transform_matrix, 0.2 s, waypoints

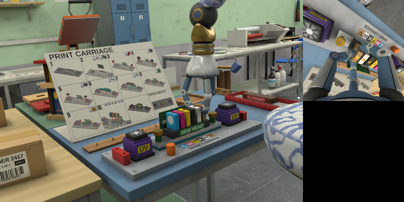R 397 129 72, 1 7 -100, 1 100 7, 21, tips 0 -3 145, 23 13 145, -22 12 145. Base. Camera -181 703 304, 80 -55 -24, -59 -81 -8
matrix: -1.000 0.008 0.006 0.397 0.008 0.998 0.065 0.129 -0.006 0.065 -0.998 0.072; gripper: 0.021; thumb: 0.000 -0.003 0.145; index: 0.023 0.013 0.145; middle: -0.022 0.012 0.145
base: 0.000 0.000 0.000

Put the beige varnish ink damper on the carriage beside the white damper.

matrix: -1.000 0.008 0.006 0.397 0.009 0.998 0.064 0.129 -0.006 0.064 -0.998 0.070; gripper: 0.006; thumb: 0.000 0.010 0.137; index: -0.001 0.002 0.133; middle: 0.002 0.002 0.133
